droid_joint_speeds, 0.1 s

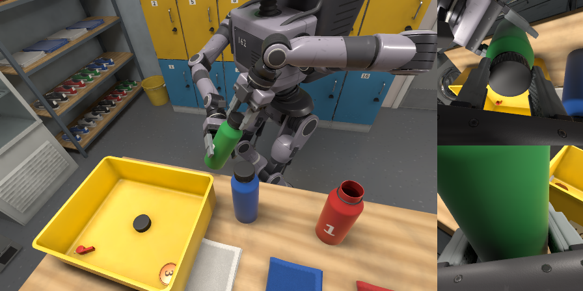R joints 70 -17 -87 63 -144 19 8, 453 320 108, 34 89 -30, 89 -20 42, 73. L joints 0 111 18 120 -64 68 -135, 395 332 232, 37 -24 -90, -13 94 -31, 48. Torso joints 347. Camera 643 783 645, -26 -66 -71, -88 46 -11

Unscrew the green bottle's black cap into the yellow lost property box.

[0.00, 0.00, 0.00, 0.00, 0.00, 0.00, 0.00, 0.33, 0.21, 0.17, -0.31, 0.05, 0.14, -0.22, 2.03, 0.60, 0.000]
